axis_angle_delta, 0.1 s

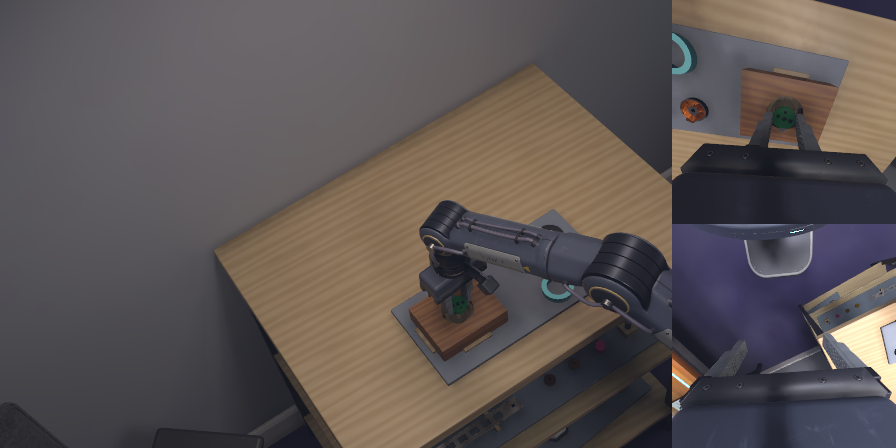R 377 9 252, 0 0 -100, 0 100 0, 110. L 437 651 76, 0 1 -100, -50 87 1, 33. Camera -468 697 1563, 60 8 -80, -10 -98 -18

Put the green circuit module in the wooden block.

right position: 0.0 0.0 0.0; rotation: 0.77 -0.57 0.29 0.1
left position: 0.0 0.1 -0.3; gripper: 2.6
